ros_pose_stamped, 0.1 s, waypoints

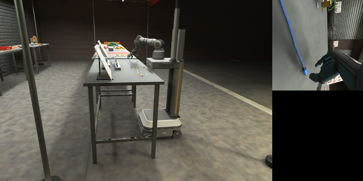R 311 -582 869, -6 -64 -77, 100 -8 -1, 14, tips 13 21 104, 13 58 105, 6 37 62. Base. Camera 621 1943 1203, -15 -94 -31, -99 15 2
pose: {position: {x: 0.3113, y: -0.5820, z: 0.8693}, orientation: {x: 0.690, y: 0.638, z: -0.252, w: 0.229}}
gripper: {position: 0.0136}
thumb: {thumb_x: 0.0129, thumb_y: 0.0210, thumb_z: 0.1042}
index: {index_x: 0.0130, index_y: 0.0575, index_z: 0.1052}
middle: {middle_x: 0.0056, middle_y: 0.0368, middle_z: 0.0619}
base: {forward: 0.0000, left: 0.0000, turn_left: 0.000}

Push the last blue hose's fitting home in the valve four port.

pose: {position: {x: 0.3102, y: -0.5870, z: 0.8552}, orientation: {x: 0.694, y: 0.634, z: -0.255, w: 0.228}}
gripper: {position: 0.0132}
thumb: {thumb_x: 0.0129, thumb_y: 0.0206, thumb_z: 0.1042}
index: {index_x: 0.0129, index_y: 0.0577, index_z: 0.1052}
middle: {middle_x: 0.0056, middle_y: 0.0367, middle_z: 0.0620}
base: {forward: -0.0001, left: -0.0002, turn_left: 0.000}
